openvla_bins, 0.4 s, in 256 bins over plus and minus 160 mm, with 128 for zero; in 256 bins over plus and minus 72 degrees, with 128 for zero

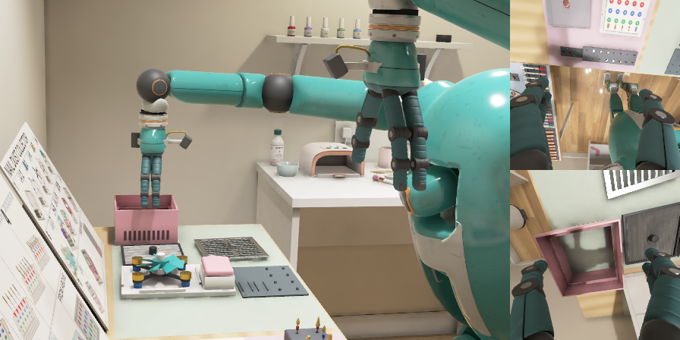R -223 51 1534, -4 98 22, 7 22 -97, 126, tips 0 -79 143, 12 78 144, -12 78 144. L 154 -8 851, -4 98 21, -25 -22 94, 126, tips 0 75 145, 12 -74 147, -12 -74 147. Base. Camera 481, 4 -98 -21

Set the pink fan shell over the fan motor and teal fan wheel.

118 127 141 128 118 126 255 128 126 127 128 130 127 128 130 127 128 128 128 128 128 128 255 128 128 128 128 128 128 128 128 128 128 128 128
